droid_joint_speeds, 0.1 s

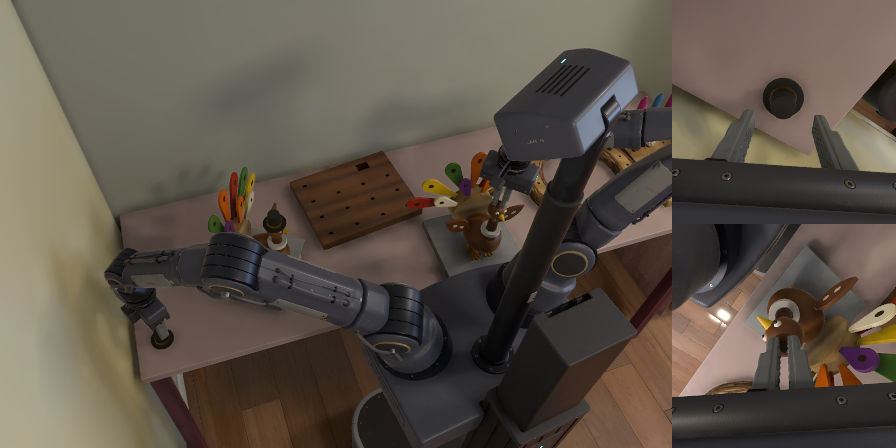R joints -53 -12 -21 133 -22 71 97, 237 -164 246, 0 0 -100, 80 59 0, 7. L joints 57 38 8 71 -20 57 68, 367 634 75, 0 0 -100, -94 -35 0, 56. Torso joints 527. Base. Camera -413 538 1318, 55 -25 -79, -42 -91 0

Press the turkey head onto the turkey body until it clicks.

[0.02, 0.03, -0.02, 0.05, -0.01, -0.09, -0.01, 1.00, 0.00, 0.00, 0.00, 0.00, 0.00, 0.00, 0.00, 0.49, 0.000, 0.000, 0.000, 0.00]
